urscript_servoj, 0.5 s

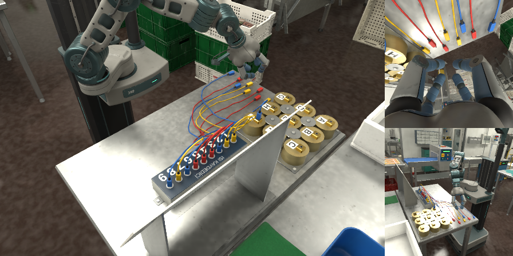R joints 54 -98 30 86 -23 32 -45, 476 332 122, 11 56 -82, -32 80 50, 31, tips 0 -25 158, 25 0 157, 0 25 157, -24 0 157. Torso joints 560. Base. Camera 1009 -427 717, -53 46 -71, 66 75 -1
servoj([0.9406, -1.7090, 0.5306, 1.4997, -0.3952, 0.5613, -0.7886])
rq_move(205)
set_thumb([0.000, -0.025, 0.158])
set_index([0.025, 0.000, 0.157])
set_middle([0.000, 0.025, 0.157])
set_ring([-0.024, 0.000, 0.157])
set_torso([0.560])
set_base([0.000, 0.000, 0.0000])

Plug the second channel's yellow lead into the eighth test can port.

servoj([0.9795, -1.7485, 0.6298, 1.5641, -0.4153, 0.3830, -1.1846])
rq_move(204)
set_thumb([0.000, -0.025, 0.157])
set_base([0.000, 0.000, -0.0002])
